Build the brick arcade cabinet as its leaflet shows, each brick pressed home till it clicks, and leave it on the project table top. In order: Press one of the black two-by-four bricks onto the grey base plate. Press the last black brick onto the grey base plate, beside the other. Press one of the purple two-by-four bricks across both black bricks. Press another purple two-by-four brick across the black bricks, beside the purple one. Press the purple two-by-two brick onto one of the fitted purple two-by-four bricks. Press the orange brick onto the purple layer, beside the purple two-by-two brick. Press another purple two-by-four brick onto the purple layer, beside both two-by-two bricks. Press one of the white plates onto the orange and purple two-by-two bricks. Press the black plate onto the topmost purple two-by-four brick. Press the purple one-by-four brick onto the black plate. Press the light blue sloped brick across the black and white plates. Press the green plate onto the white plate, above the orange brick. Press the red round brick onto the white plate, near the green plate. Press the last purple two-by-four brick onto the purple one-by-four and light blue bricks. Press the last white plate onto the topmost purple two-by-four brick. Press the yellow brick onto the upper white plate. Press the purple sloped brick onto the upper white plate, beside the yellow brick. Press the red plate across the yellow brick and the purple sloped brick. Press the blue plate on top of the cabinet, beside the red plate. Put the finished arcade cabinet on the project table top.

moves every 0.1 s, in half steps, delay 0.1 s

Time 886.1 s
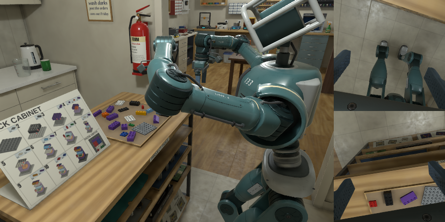C525 R543593521499600500461500408110e601552567 L499586441500600500539500592110e501543367

hold
R500494500 L500494500
R500482500e500482500 L500482500e500482500
R500470500e500468500 L500470500e500468500
R500470500e500466500 L500470500e500466500
R500484500e500482500 L500484500e500482500
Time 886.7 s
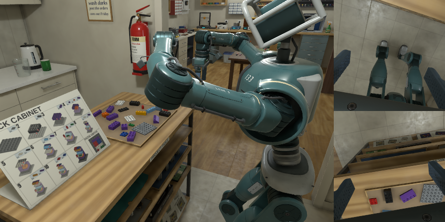C525 R543588521499600500461500408110e601547567 L499580441500600500539500592110e501538367

hold
hold
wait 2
B500500501
B499498505
B498496513
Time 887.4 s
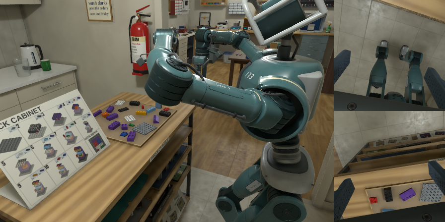C525 R543588521499600500461500408110e601546567 L499580441500600500538500592110e501537366

B497493522
B496490531
B494487538
B493485546
B492483553
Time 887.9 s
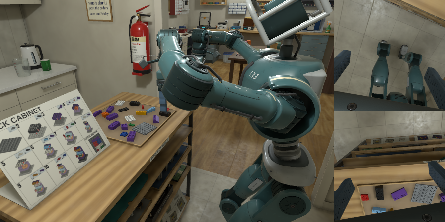C525 R537588517499600500473500404110e589546570 L504580433500600500527500596110e514537359

B492481560
L500500500 B491479566
B491477572
B490475576
B489474580
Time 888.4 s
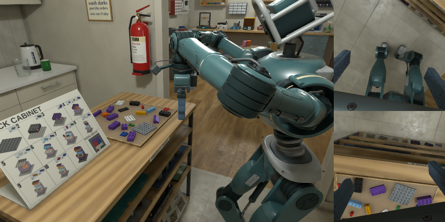C525 R528588508499600500497500400110e565546572 L516580418500600500503500600110e544537349

B489473582
B489472585
B489472587
B489472587
B489472586
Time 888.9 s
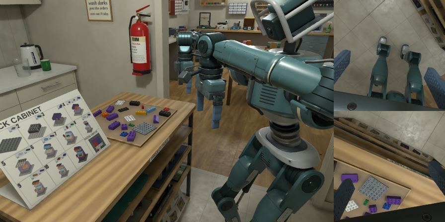C525 R519588494500600500527500404110e536546566 L535580404500600500473500596110e583537347

B489473585
B489474582
B490474579
B490475576
B490477572
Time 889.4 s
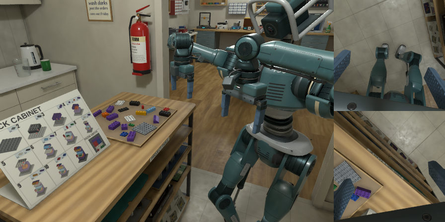C525 R515588478500600499554500416110e510546552 L557580397500600500446500584110e619537356

B491479567
B492481560
B493483553
B493485546
B494487538
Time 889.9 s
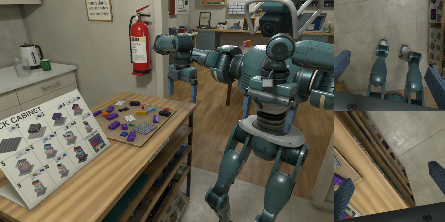C525 R516588466500600499570500429110e495546537 L573580396500600500429500571110e642537369

B495490531
B497493523
B498496514
hold
hold
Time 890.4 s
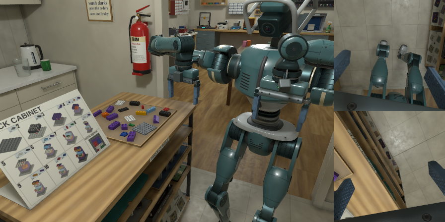C525 R516588462500600499575500434110e491546532 L579580396500600500424500565110e650537374

hold
hold
R494504513500508500500
R485510526500516500466
R475518546500526500500
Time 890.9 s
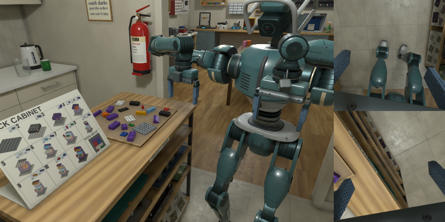C525 R515589465500600499572500430106e491547535 L579580396500600500424500565110e650537374

R469524558500534500500
R464526567500538500500
R463526566500540500500
R463526566502540501500
R463526564502538501500
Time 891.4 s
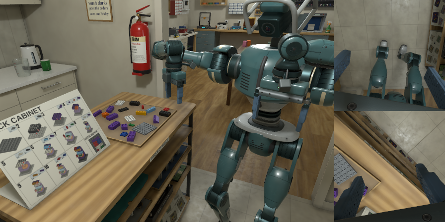C525 R506595481500600499545499411076e495557554 L579580396500600500424500565110e650537374

R463526564500538500500
R463526564500540500500
R465526565502540501500
R463526564502538501500
R463526566500538500500
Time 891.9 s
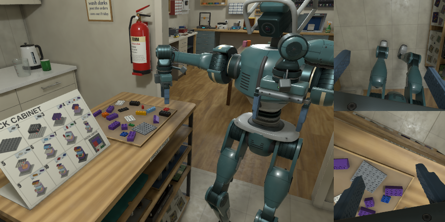C525 R496602498500600499511500401076e505567570 L579580396500600500424500565110e650537374

R463524566500538500500
R463524564502538501500e544534542
R463526564502540501500
R463526564500540500500
R463526566500540500500
